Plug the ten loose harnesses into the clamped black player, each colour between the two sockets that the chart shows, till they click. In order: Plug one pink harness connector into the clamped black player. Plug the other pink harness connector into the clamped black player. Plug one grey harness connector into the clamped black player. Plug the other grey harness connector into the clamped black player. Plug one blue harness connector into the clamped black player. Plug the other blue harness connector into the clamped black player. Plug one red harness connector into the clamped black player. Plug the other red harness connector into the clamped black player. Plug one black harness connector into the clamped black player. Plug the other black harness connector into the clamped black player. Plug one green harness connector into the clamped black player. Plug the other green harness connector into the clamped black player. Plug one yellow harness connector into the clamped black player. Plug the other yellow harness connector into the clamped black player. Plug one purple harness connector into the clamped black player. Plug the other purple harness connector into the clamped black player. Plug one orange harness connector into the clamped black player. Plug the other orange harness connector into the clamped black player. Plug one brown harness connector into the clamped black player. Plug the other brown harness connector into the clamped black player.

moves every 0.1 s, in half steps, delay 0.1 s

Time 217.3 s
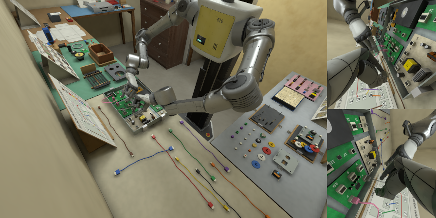C548 R451663417446570453565499424016t515527634i516573635m506546580r489544571e471625544 L469664388447577463562505422005t516465634i517436636m507451568r489453560e570578342

R467490530 L464542527t504461481e467550533
R484494515 L482544514t504462481e486552525
L496536504t504462481e499546516
R501498501 L501526501t504462481e505536510
L503514503t504462481e503522506
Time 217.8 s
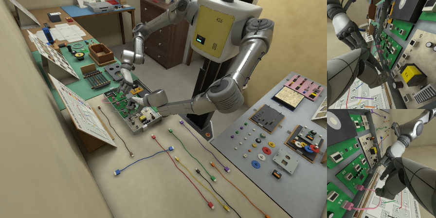C548 R445662422446572455564500423016t515527634i516573635m506546580r489544571e466617549 L462675393447576463562505422005t516465634i517436636m507451568r489453560e563589349

Lt504462481e503510503
Lt504462481
Lt504462481
Lt504462481
Lt504462481
Lt504462481
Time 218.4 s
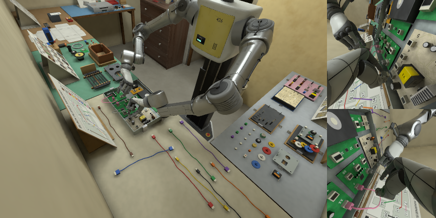C548 R444662422446572456564500423016t515527634i516573635m506546580r489544571e467617549 L462676393447576463562505422005t516465634i517436636m507451568r489453560e563591350

Lt504462481
L501500499t503462481
L500504497499504501500t503462481
L501508499497506500500t503462481
L503508500t503462481
L503508500t503462481
L503506500t503462481
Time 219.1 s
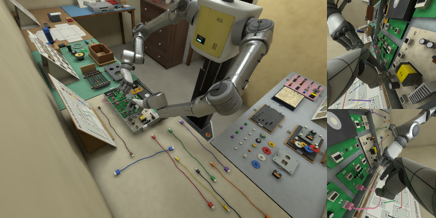C548 R444662422446572456564500423016t515527634i516573635m506546580r489544571e467617549 L462678393446576463560504420005t516465634i517436636m507451568r489453560e564593350

L503506500t503462481
L501506501t503462481
L501508501t503462482
L503512500t503462481i509541476
L503512500t503461481
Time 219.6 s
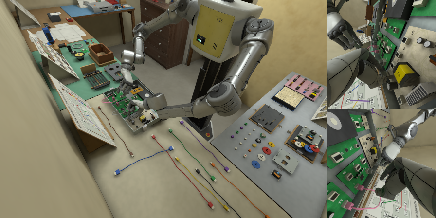C548 R445662423446572455564500423016t515527634i516573635m506546580r489544571e467617549 L462680393446576463560504420005t516465634i517436636m507451568r489453560e564595351

Lt503462481
Lt503462482
Lt503462482
L501508499t503462482
Lt503462482
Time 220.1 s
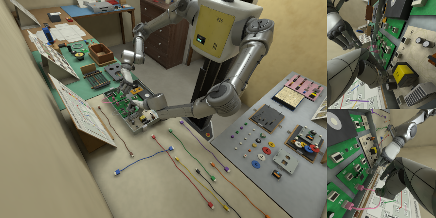C548 R445662422446572455564500423016t515527634i516573635m506546580r489544571e467617549 L462681393446575463560504420005t516465634i517436636m507451568r489453560e565596351

L503510500t503462482
R501498499 L503512500t503462482
L501516499t503462482
L500518497t503462482
Lt503462482
